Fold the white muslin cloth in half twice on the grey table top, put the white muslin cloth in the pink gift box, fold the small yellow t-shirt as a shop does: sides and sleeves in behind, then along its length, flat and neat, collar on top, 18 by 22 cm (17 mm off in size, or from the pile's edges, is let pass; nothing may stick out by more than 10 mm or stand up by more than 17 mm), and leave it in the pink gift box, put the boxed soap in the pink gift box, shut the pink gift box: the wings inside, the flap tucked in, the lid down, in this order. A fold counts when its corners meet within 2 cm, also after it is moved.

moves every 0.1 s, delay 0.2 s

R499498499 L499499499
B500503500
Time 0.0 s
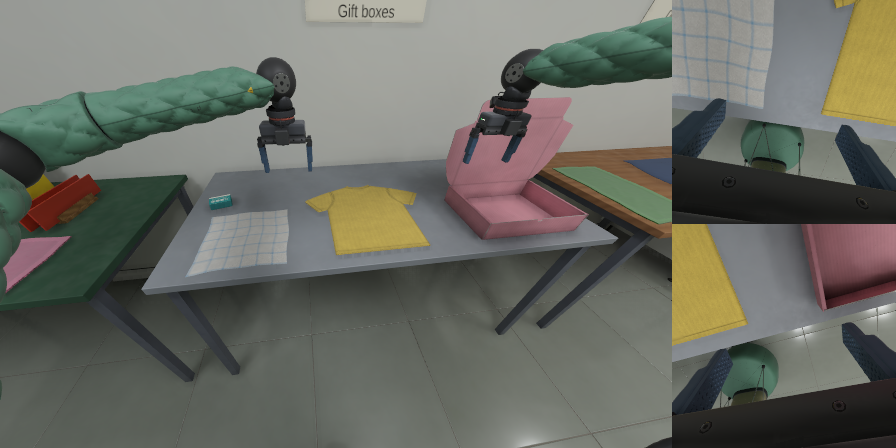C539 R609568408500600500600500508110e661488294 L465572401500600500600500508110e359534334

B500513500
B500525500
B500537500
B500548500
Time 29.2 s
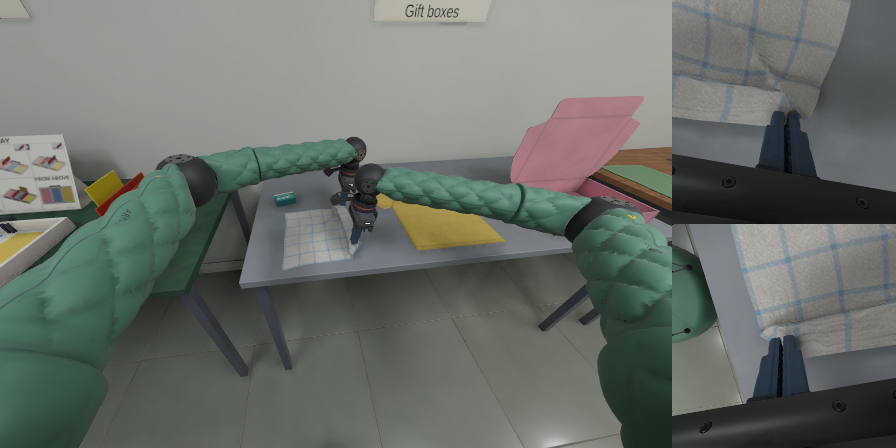C539 R511623384487599497483501599001e636572345 L503624438486599498484500599003e410557358

R481480495502500489500 L479479496502500489500
R480481495501500489500 L479480496502500489500
R480481495501500489500 L479480496502500489500
R480483495502500490500 L479481496502500489500
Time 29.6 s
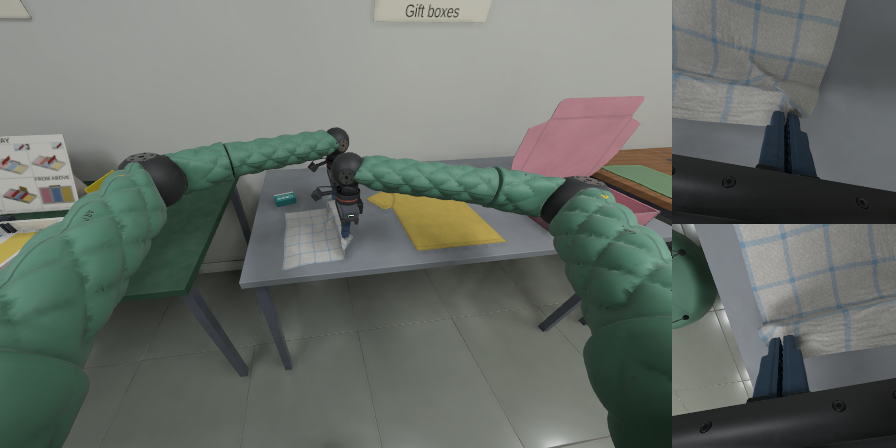C539 R504616382502600500483500599001e623564354 L495616436501600500484500599003e395557354

R478484494502500489500e461474519 L478483496502499489500
R477486494502500488500e457461518 L476486495502499488500
R476491494502500488500e454459516 L475491495502500487500
R476497494502500488500e451465514 L474497495502500487500
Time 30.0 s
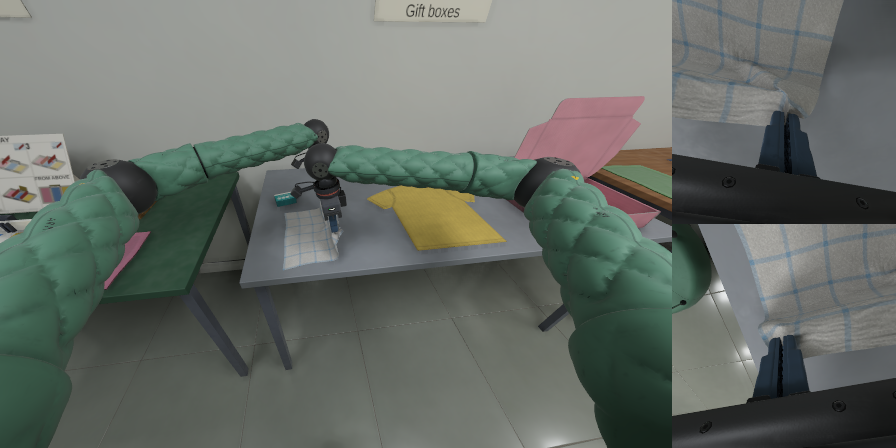C539 R495609380518598502483501599001e607551362 L487609435517599503483500599003e380559348

R476503494502500488500e449468512 L476502495502500488500
R478509494502500489500e450471509 L477509495502500488500
R480512495502500489500e449475507 L478512496502500489500
R481513495502501489500e448477505 L480513496502500489500
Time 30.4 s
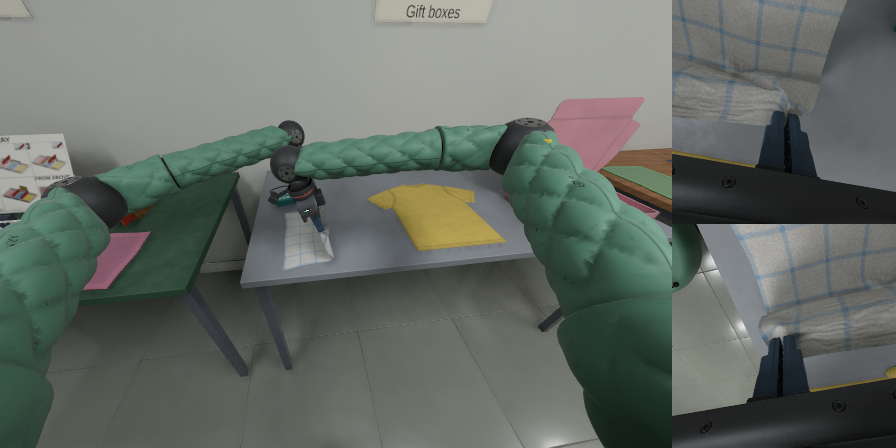C539 R486609378535594506483501599001e588536366 L478609433534594505483500599003e367567340

R481515494502500489500e445478503 L481515496502500488500
R482515495502500489500e445483501 L481515496503500488500
R482516495501500490500e449494501 L481516496503500489500
R483518495501500491500e450498500 L482517496502500490500
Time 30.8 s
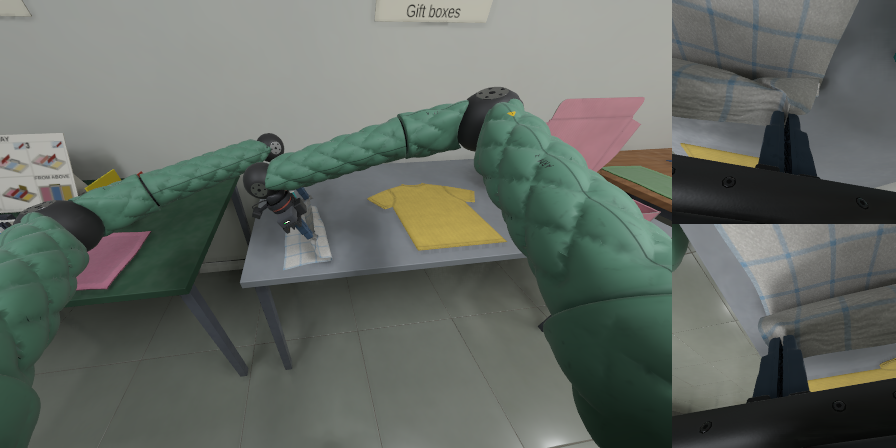C539 R478616377550586508483500599001e567525367 L469616431549587508484501599003e357576331

R484518495501500492500e451498498 L484518497501499491500
R486518496502500492500e453504498 L485518497502499492500
R489515496501500493500e463510499 L489514497502500493500
R494511497501500495500e477514501 L494509498501500495500
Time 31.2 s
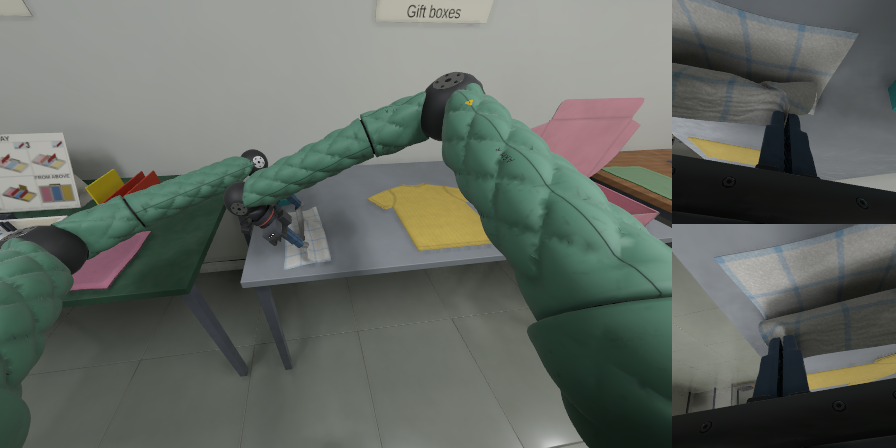C539 R471623375561579510483501599001e548522366 L462623430561579510483500599003e351585323

R498505498 L498504499
L500500500
L501498500501500500500
hold
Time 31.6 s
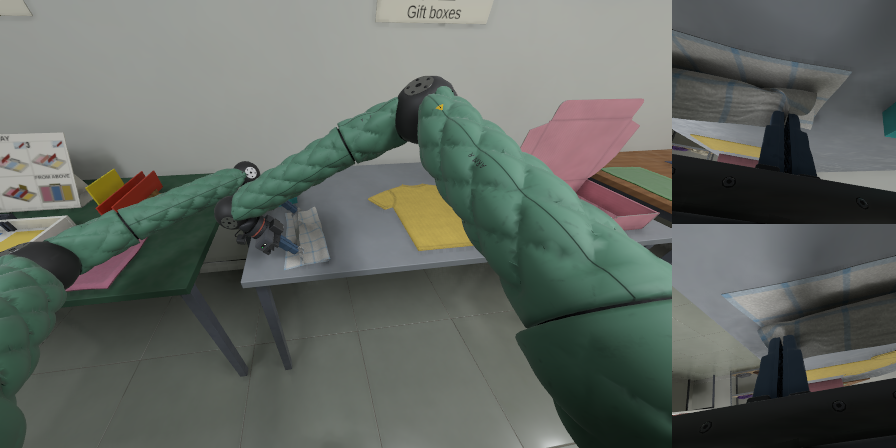C539 R468627375566574511483500599001e543524366 L460628429566575511483500599003e350588321

L500499499
hold
R501498498 L502498500
R505495499 L506494500500500501500
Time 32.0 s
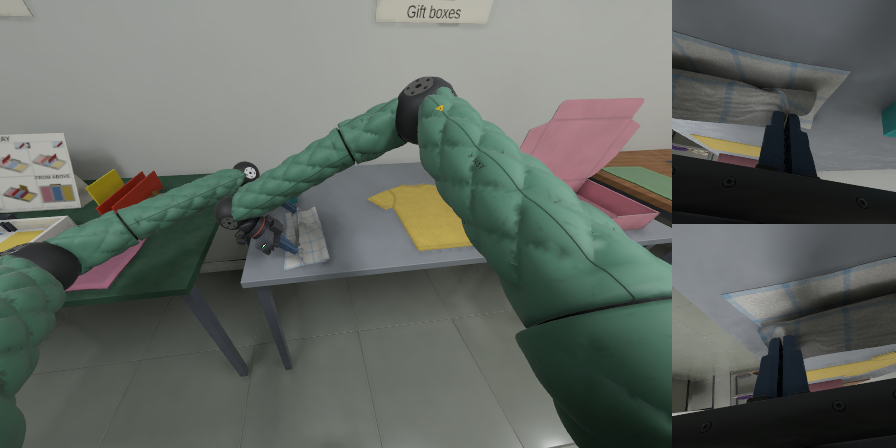C539 R468627375566575511483500599001e543524366 L459628429566575511484500599003e349588321

R510490500500500501500 L511489500
R514486501499501503500 L516484501500500502500
R517483501499501503500 L519481502500500503500
R518483501499500503500 L521480502500500504500
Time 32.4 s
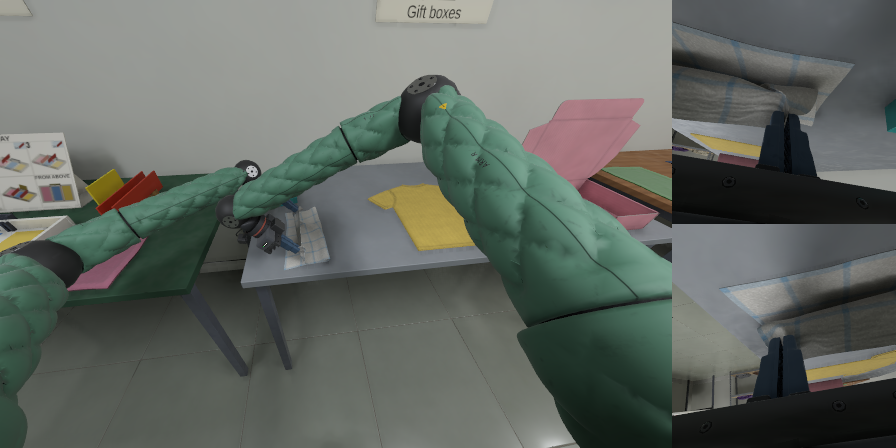C539 R471625375565575511483500599001e548522366 L462625430565575511484500599003e351587323

R518483502500500503500 L521482501500499503500
R518483502500500503500e520492498 L520482502500499503500
R518483502 L521483502499500503500e518492516
R519483501499500502500 L523482502e520490518
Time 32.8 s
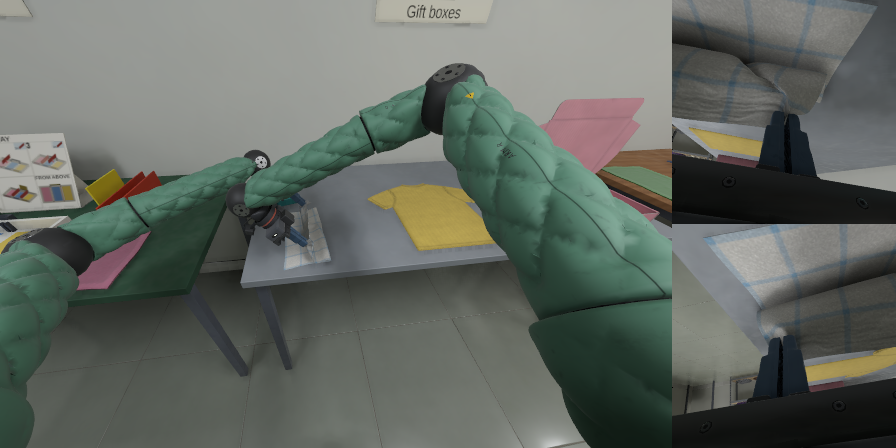C539 R477619377561578510483500599001e558517365 L470618431562578511483500599003e356582329

R520483502499501502500 L523483502500500502500
R521484502499501503500 L523485502500500503500
R520484502 L522484502500500503500
R516487501500500502500 L518487501
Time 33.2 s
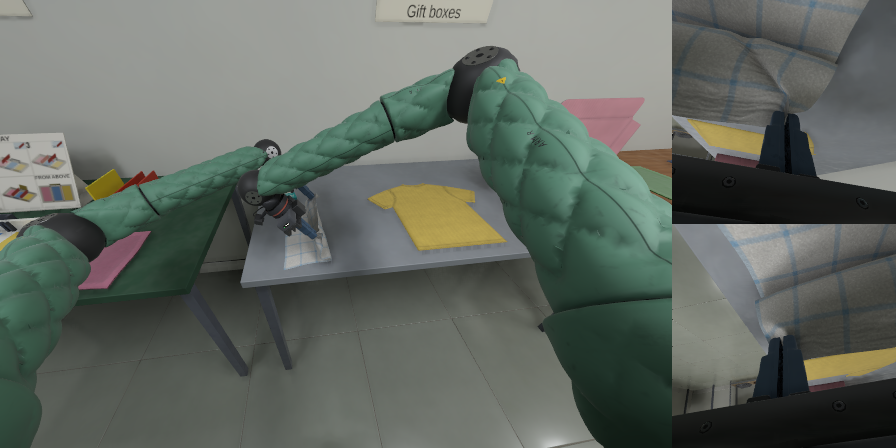C539 R485612378559580509483501599001e568512364 L479611432559580510484500599002e362577335

R511491500 L512491500500500501500
L506496500
hold
hold
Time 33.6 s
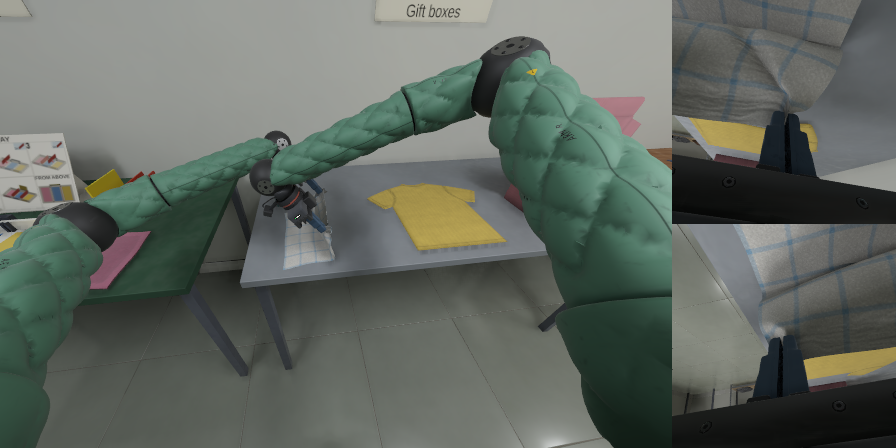C539 R490608379557582509483501599001e574511362 L485607433557582509484500599002e365575338

hold
R502498499
hold
R502498499 L502498499
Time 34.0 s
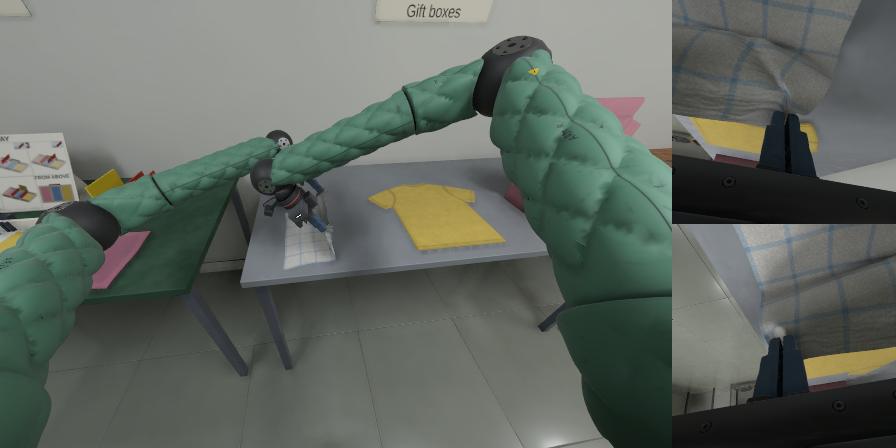C539 R490608379557582509483501599001e574511362 L485607433557582509484500599002e366575338

R503499499 L503498499
R503499499
hold
hold
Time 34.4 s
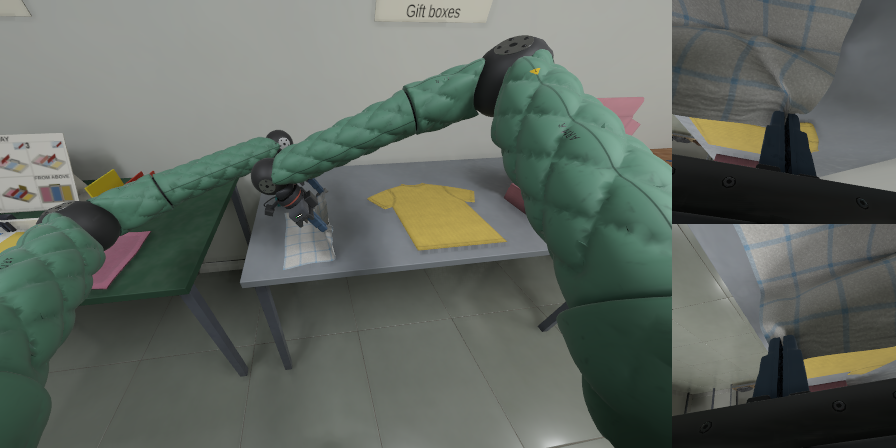C539 R491608379557582509483501599001e575511362 L486607433557582509484500599002e366575338

hold
R502496499 L506494500
R503493499 L512489501
R504492500 L516486501
R504493500 L514486500
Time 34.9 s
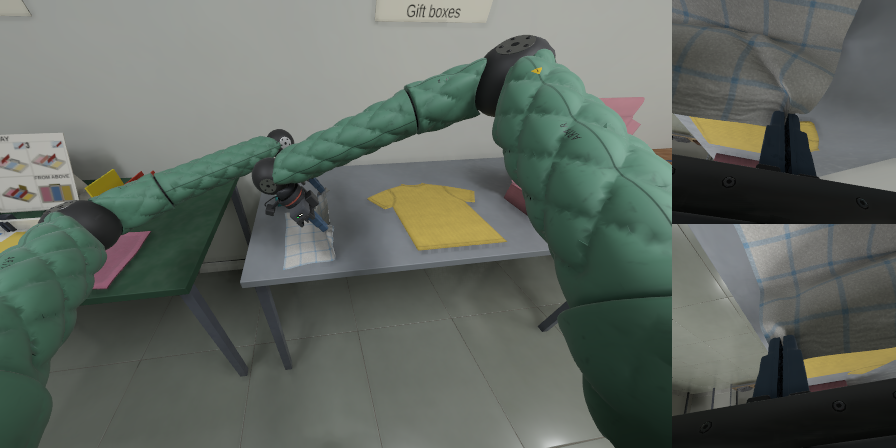C539 R491607379557582509483501599001e575510362 L487606433557582509484500599002e367574338

R503496499 L509490500
hold
L501499499
R501498499
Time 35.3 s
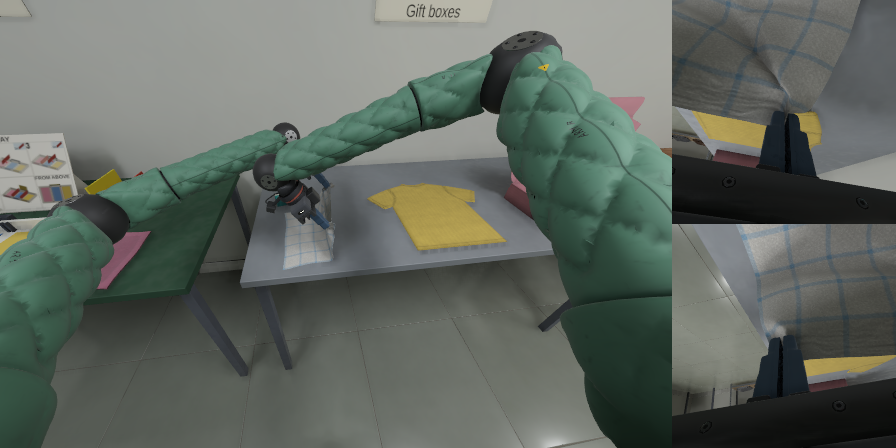C539 R492605379557582509483501599001e576509362 L491602434557582509484500599002e370572341

hold
hold
R501499499
hold
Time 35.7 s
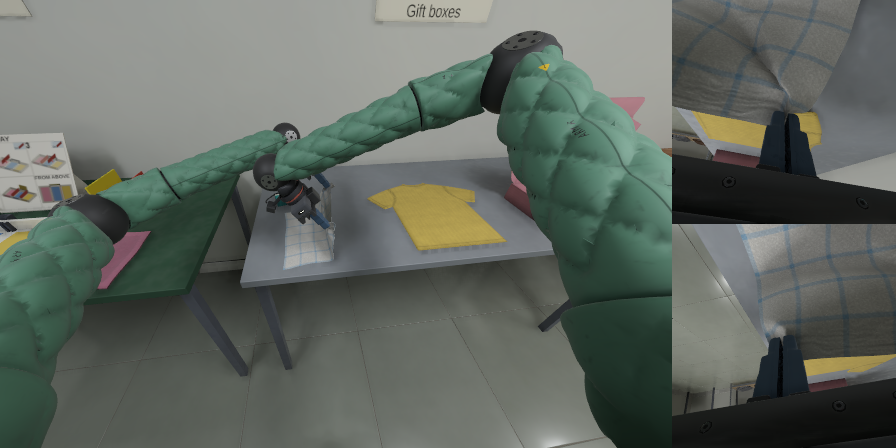C539 R492605379557582509483501599001e576509362 L491602433557582509484500599002e370572341

hold
R500501498 L499502499
R499504498500500499500 L497507499501499499500
R497507497501500498500e485506504 L494513498501499498500
R494510497501500497500 L491516498501500497500
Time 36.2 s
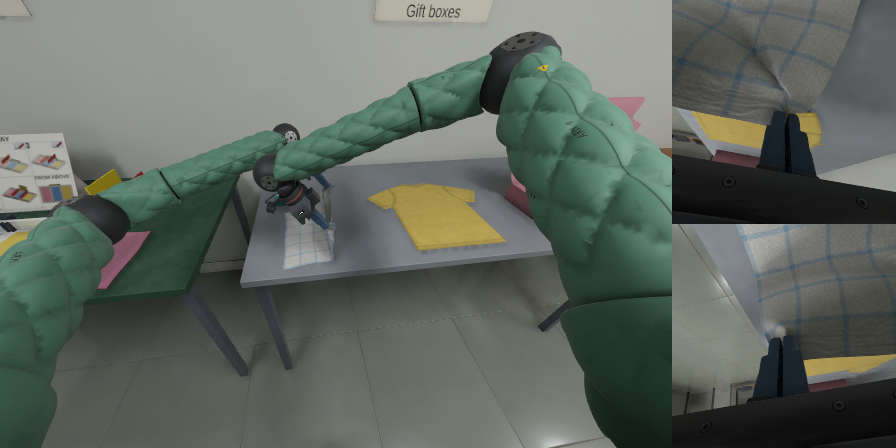C539 R492606379557581509483501599001e575510362 L491604433557581510483500599002e369574340

R491511496501500497500 L489517498501500497500e495515494
R491513497501500496500 L488517498501500496500
R490512497501500496500 L488515498501500496500
R489512496501500496500 L487515496501500495500
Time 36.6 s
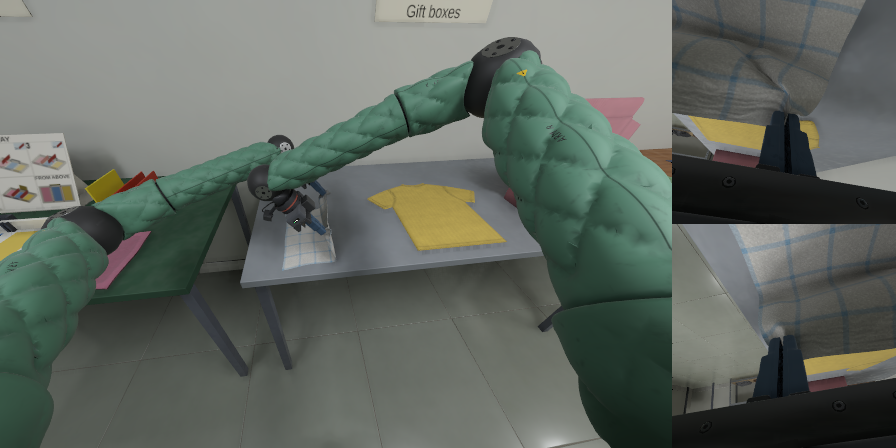C539 R489611378561578510483500599001e568512363 L486611433561578511483499599003e365579336

R488511496501500495500 L486513497501500495500
R488511496501500495500 L484514497501500495500
R487511496501500495500 L485512497501500495500
R487512497501500495500 L485513497501500495500
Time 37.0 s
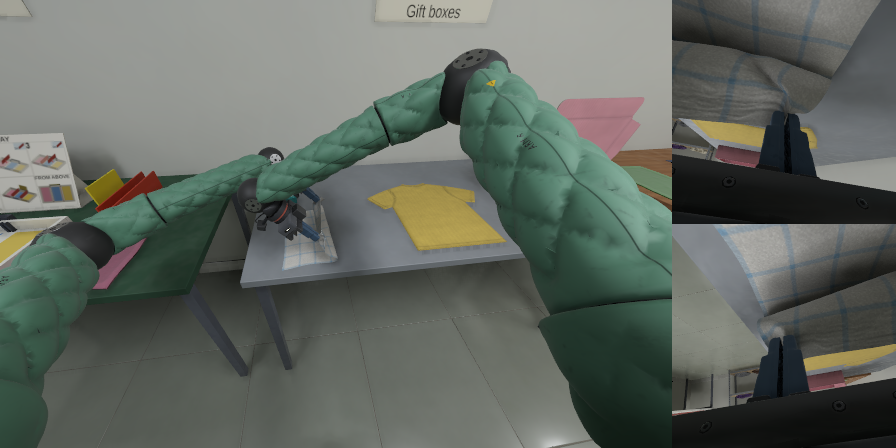C539 R483617377567574511483500599001e558516365 L480618432567574512483500599003e360586331

R488512497501500495500e469514502 L485512497501499495500
R487513496501500495500e464508499 L485513497501499494500
R486512496501500494500e457501495 L485512497501500494500
R485512497501500494500e457502494 L485512498502500494500
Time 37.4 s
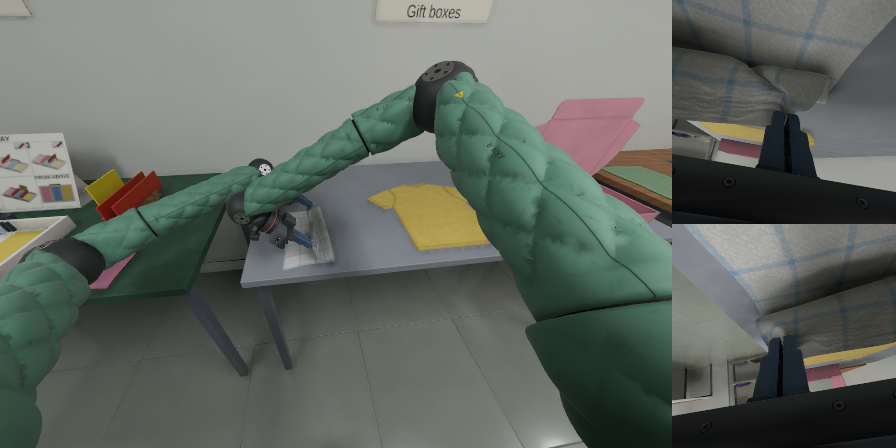C539 R478623376572568512483500599001e546518365 L473624431572568513483500599003e355592325

R488509497501500495500 L487509498502500495500
R492506498501501497500 L491507498501500496500
R497503498501501498500 L497502499
hold
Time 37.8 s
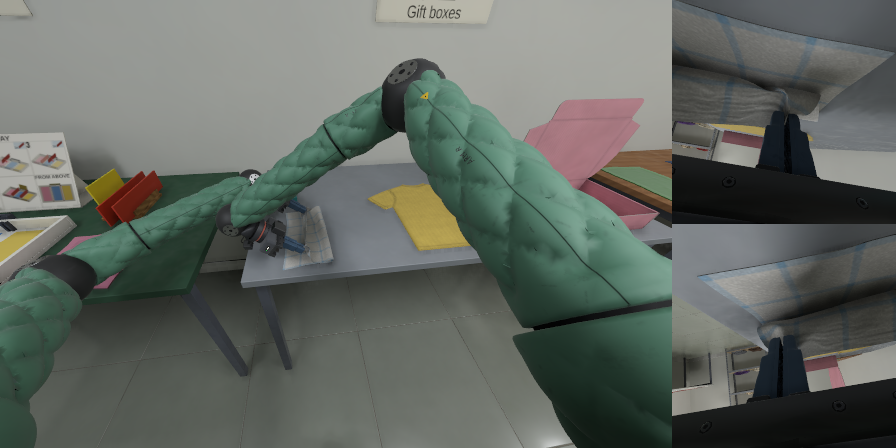C539 R473627376577562513483500599001e534519363 L468628430577562513483500599003e353598320

R501499499500500500500
hold
hold
R499500498500500499500 L498499499
